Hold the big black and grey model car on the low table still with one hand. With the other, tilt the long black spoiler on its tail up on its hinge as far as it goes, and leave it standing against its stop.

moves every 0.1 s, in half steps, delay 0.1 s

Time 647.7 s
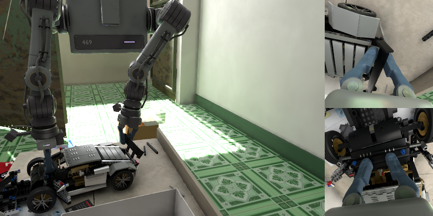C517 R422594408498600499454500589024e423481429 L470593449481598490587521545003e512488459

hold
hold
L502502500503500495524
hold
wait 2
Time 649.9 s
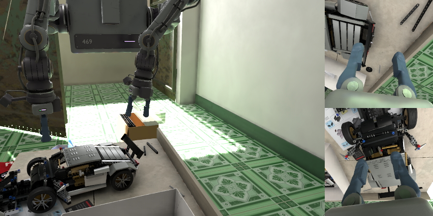C517 R422568408499600498454501589044e423459436 L481569455484598491587519545050e523465466

hold
hold
R500500500
hold
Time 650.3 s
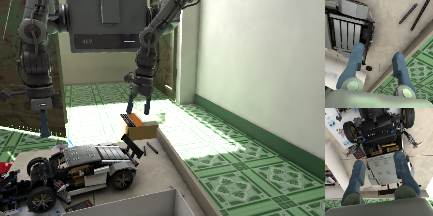C517 R422566408499600499454500589049e423456437 L481567455484598491587519545050e523463467

hold
hold
hold
hold
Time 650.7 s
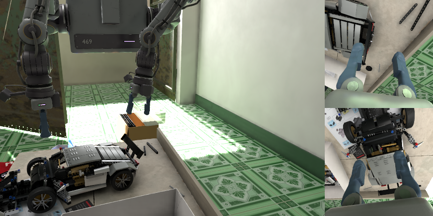C517 R422566408499600499454500589049e423456437 L481567455484598491587519545050e523464467

hold
hold
hold
hold
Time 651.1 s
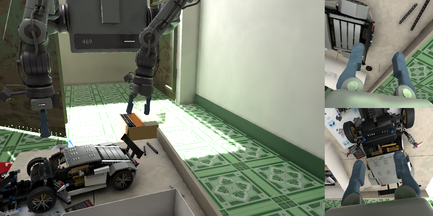C517 R422566408499600499454500589049e423456437 L481567455484598491587519545050e523464467

done
